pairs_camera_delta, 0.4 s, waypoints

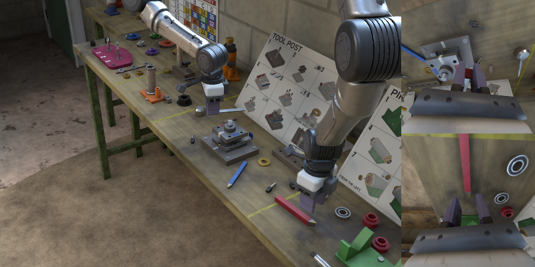R 276 169 1096, 0 84 55, 72 -38 58, 32. L 37 -76 1386, 2 83 56, -15 -55 82, 15. Base. Camera 818, -1 -84 -55

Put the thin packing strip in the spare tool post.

R: position x=+4 y=+17 z=+4 rotation rx=+0.1 ry=+6.2 rz=+4.1 | L: position x=-29 y=+37 z=+4 rotation rx=-0.6 ry=-13.0 rz=-8.5 grip=-15 | base forward=+0 left=+0 turn_left=+0.0
